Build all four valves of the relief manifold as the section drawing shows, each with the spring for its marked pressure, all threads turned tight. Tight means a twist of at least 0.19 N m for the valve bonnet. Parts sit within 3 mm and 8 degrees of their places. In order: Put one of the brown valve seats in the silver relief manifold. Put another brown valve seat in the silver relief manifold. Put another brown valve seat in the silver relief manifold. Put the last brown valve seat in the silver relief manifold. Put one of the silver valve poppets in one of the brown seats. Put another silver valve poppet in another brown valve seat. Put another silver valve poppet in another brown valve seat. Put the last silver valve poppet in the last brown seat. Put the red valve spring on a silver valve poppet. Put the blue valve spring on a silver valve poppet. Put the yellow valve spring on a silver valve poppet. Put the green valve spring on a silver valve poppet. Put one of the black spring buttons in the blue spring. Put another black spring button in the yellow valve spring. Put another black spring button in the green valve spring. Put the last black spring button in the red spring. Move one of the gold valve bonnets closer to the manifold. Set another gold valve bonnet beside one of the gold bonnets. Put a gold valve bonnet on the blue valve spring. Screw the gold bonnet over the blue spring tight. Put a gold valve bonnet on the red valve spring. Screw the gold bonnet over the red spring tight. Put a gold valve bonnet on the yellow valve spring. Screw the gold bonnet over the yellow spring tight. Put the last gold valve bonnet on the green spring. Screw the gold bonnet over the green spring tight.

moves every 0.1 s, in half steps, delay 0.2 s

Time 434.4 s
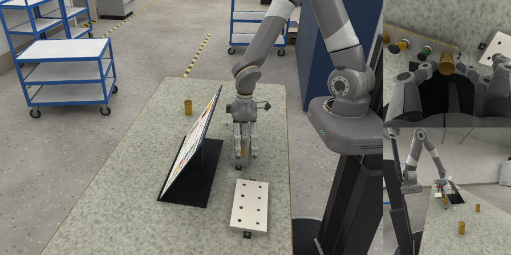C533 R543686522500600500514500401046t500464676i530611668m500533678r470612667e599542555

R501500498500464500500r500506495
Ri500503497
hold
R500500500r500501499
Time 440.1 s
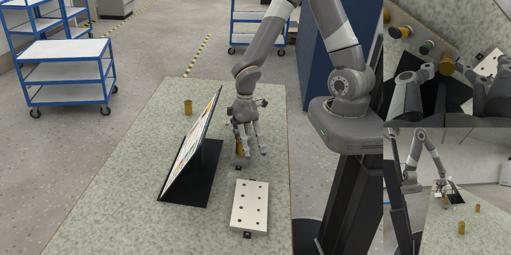C533 R543686522500600500525500403033t500470675i530615665m500526678r470610669e599543557

R500498500500598500500i500492505r500499500
R498500499500598500500i500492505
R500498500500592500500i500492505r500499501
R500498500500556500500i500494503r500495503
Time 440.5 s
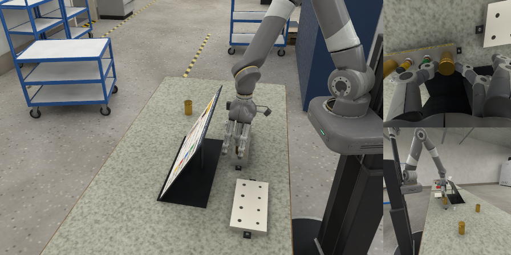C533 R543686522500600500450500413033t500470676i530606671m500526678r470608670e599540549

R500500500500518500500
Rr500497501
Ri500498501r500498501
Rt500511497m500484495
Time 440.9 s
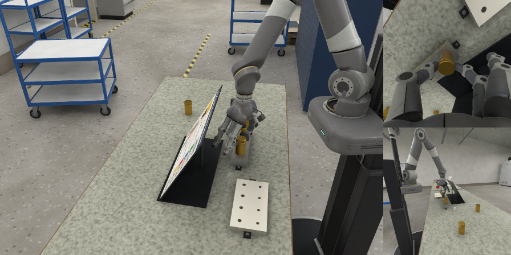C533 R543686522500600500418500443033t500469676i530598675m500526678r470604672e598538544

Rt500504499i500499500m500495498
Rt500499500i500501499m500501500r500501500
R500498500500498500500t500498500m500502500r500501500
R500498500500490500500t500497500m500503500
R501500498500456500500t500496500i500501500m500504500e500508519
R501500498500420500500t500495500i500512493m500505500r500506496
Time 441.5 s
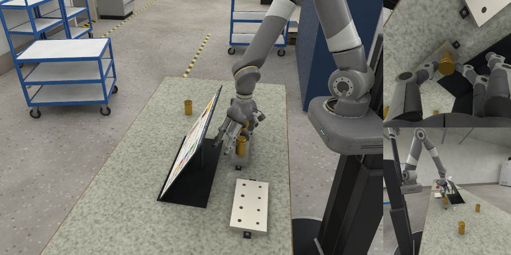C533 R543686523500600500418500442037t500468676i530597675m500528678r470604673e599538544

R500500500500406500500i500517490r500515489
R500500500500404500500t500499500i500516490r500515489
R500500500500404500500t500501500i500514490r500510493
R502500501500404500500i500512491r500509492e499516537
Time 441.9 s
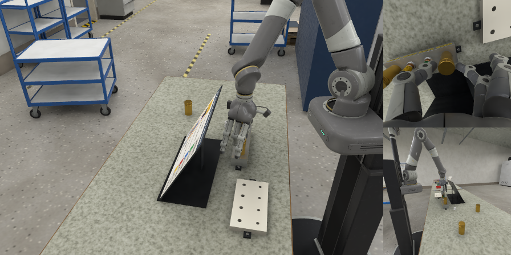C533 R543686522500600500449500414045t500464676i530602672m500532678r470606672e599540550

R502500501502404501500
R502500501502410501500i500506495
R501500498500444500500r500503497
Rr500503497
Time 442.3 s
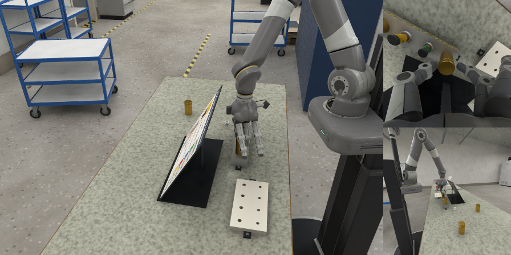C533 R543686522500600500531500405046t500464676i530623659m500533678r470619662e599543557

Rr500506495
Rr500507494
Rt500504500m500495500
Rt500505500
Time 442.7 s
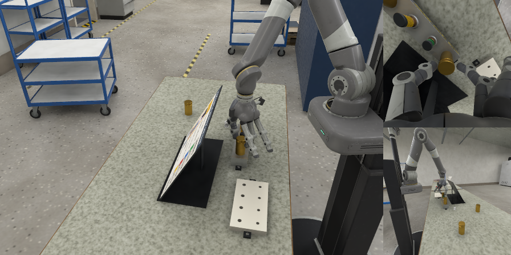C533 R544686522500600500553500415046t500464676i530624657m500533678r470617663e599544560

Rt500505500m500494500
Rt500505500m500494500
Rt500499500m500495500
Rt500501500m500499500
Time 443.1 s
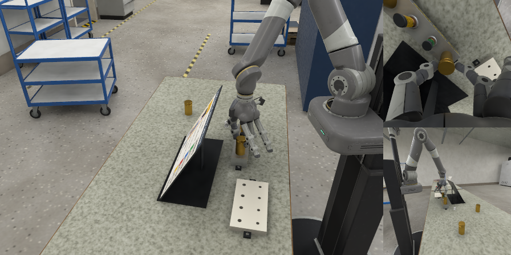C533 R544686522500600500553500415038t500467676i530625657m500529678r470624658e599544560

Rt500506498i500498502m500492497r500499501
Rt500512497i500493506m500484495r500495504
R500500500500506500500t500516495m500479492r500491507
R500500500500542500500t500514496i500492506m500480493r500492507e499496490
R500500500500580500500t500515496i500492506m500480493r500492506
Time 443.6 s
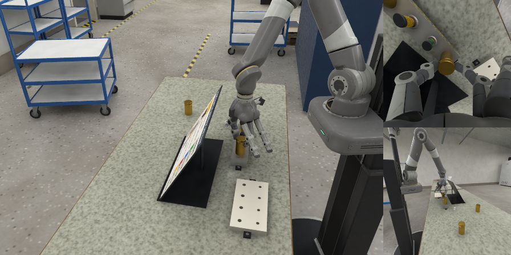C533 R544686522500600500552500415034t500469676i530621660m500526678r470621660e599544560

R500500500500596500500i500492506r500492506
R500500500500598500500i500492505r500492505
R500500500500598500500i500492505r500492505
R500500500500598500500i500492505r500492505e499490469
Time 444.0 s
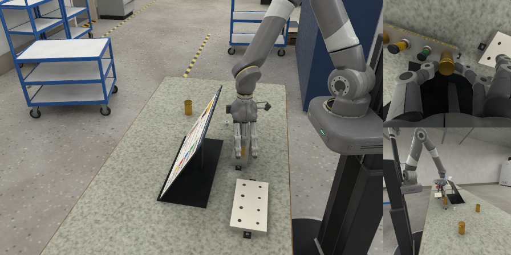C533 R543686522500600500495500400033t500469676i530612667m500526678r470611668e599542555

R500500500500598500500t500514496i500492505r500492504
R500500500500590500500i500492505r500494503
R500500500500554500500
R500500500500518500500i500496502r500495502
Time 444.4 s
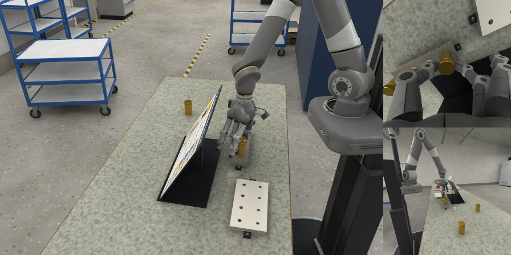C533 R543686522500600500428500431033t500470676i530603673m500526678r470602673e599539547

hold
hold
Rt500511497m500484495
R500500500500498500500t500504499m500495499r500501500
Rt500499500m500501500r500502499
